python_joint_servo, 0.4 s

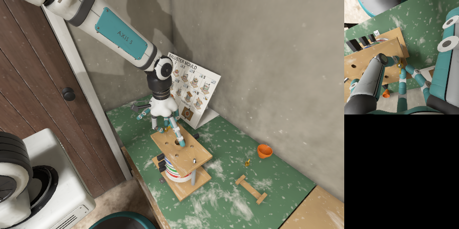R joints 2 15 123 -1 42 -7, 487 -14 186, 0 -1 -100, 100 10 0, 22, tips 0 -21 148, 113 -37 129, 11 15 146, -8 17 147, -112 -36 130. Torso joints 733. Base. Camera 207 -376 645, 50 56 -66, 71 -70 -6
arm.servo_j([0.028, 0.255, 2.152, -0.013, 0.734, -0.115])
arm.gripper.move(0.022)
arm.move_thumb(0.000, -0.021, 0.148)
arm.move_index(0.113, -0.037, 0.129)
arm.move_middle(0.011, 0.015, 0.146)
arm.move_ring(-0.008, 0.017, 0.147)
arm.move_little(-0.112, -0.036, 0.130)
torso.move(0.733)
base.move(0.000, 0.000, 0.000)

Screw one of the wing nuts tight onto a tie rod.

arm.servo_j([0.030, 0.261, 2.144, -0.005, 0.734, 0.397])
arm.gripper.move(0.008)
arm.move_thumb(0.000, -0.015, 0.145)
arm.move_middle(0.012, 0.015, 0.146)
arm.move_ring(-0.013, 0.014, 0.146)
arm.move_little(-0.113, -0.037, 0.130)
